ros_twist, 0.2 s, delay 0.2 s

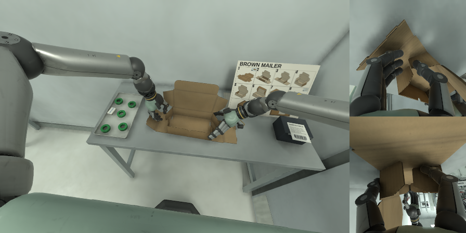R 562 -138 34, 1 70 -71, -100 5 4, 126, tips 0 -68 145, 23 36 147, 0 85 142, -23 93 136. L 588 136 54, 12 -23 -97, 63 -73 25, 20, tips 0 20 145, 23 -18 146, 0 -18 147, -23 -18 146. Base. Camera 130 9 618, 62 7 -78, 12 -99 0

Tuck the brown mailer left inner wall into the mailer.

right_twist: {linear: {x: 0.000, y: 0.000, z: 0.000}, angular: {x: 0.00, y: 0.00, z: 0.00}}
right_gripper: {position: 0.121}
right_thumb: {thumb_x: 0.000, thumb_y: 0.000, thumb_z: 0.000}
right_index: {index_x: 0.000, index_y: 0.000, index_z: 0.000}
right_middle: {middle_x: 0.000, middle_y: 0.000, middle_z: 0.000}
right_ring: {ring_x: 0.000, ring_y: 0.000, ring_z: 0.000}
left_twist: {linear: {x: -0.004, y: -0.025, z: -0.006}, angular: {x: 0.00, y: 0.00, z: 0.00}}
left_gripper: {position: 0.020}
left_thumb: {thumb_x: 0.000, thumb_y: 0.000, thumb_z: 0.000}
left_index: {index_x: 0.000, index_y: 0.000, index_z: 0.000}
left_middle: {middle_x: 0.000, middle_y: 0.000, middle_z: 0.000}
left_ring: {ring_x: 0.000, ring_y: 0.000, ring_z: 0.000}
cmd_vel: {linear: {x: 0.000, y: 0.000}, angular: {z: 0.00}}
